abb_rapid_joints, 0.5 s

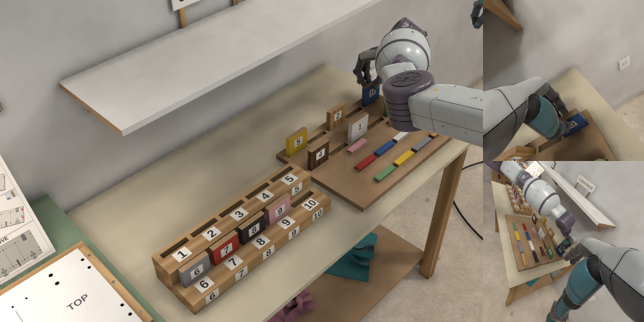R joints 11 62 39 118 88 -87 -19, 508 -531 1081, 0 0 -100, 83 55 0, 119, tips 21 -14 152, 30 130 154, 6 130 155. L joints 95 -12 -88 54 38 -68 68, 819 -343 853, 0 0 -100, -99 12 0, 11, tips 22 -44 153, 29 -74 154, 6 -75 154. Torso joints 473. Base. Camera 98 1066 1824, 53 -55 -64, -75 -66 -7
T_ROB_R: MoveAbsJ [10.6,62.4,39.2,117.5,88.0,-87.5,-19.4], vmax, fine, tool0;
T_ROB_R: g_MoveTo 119.0;
T_ROB_R: Set_thumb [21.3,-13.6,151.9];
T_ROB_R: Set_index [29.9,129.6,153.6];
T_ROB_R: Set_middle [5.8,130.3,154.5];
T_ROB_L: MoveAbsJ [95.4,-11.9,-88.0,53.9,37.6,-67.6,68.4], vmax, fine, tool0;
T_ROB_L: g_MoveTo 10.8;
T_ROB_L: Set_thumb [21.6,-43.5,152.8];
T_ROB_L: Set_index [29.4,-74.4,154.1];
T_ROB_L: Set_middle [5.7,-75.0,154.2];
Set_torso [472.6];
Set_base [0.0,0.0,0.0];

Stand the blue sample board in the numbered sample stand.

T_ROB_R: Set_thumb [21.2,-13.5,151.9];
T_ROB_R: Set_index [30.0,129.5,153.6];
T_ROB_L: MoveAbsJ [96.0,-11.6,-87.4,54.9,38.0,-68.7,68.2], vmax, fine, tool0;
T_ROB_L: g_MoveTo 0.0;
T_ROB_L: Set_thumb [22.7,-58.2,148.6];
T_ROB_L: Set_index [29.4,-65.7,151.3];
T_ROB_L: Set_middle [5.8,-71.2,152.8];
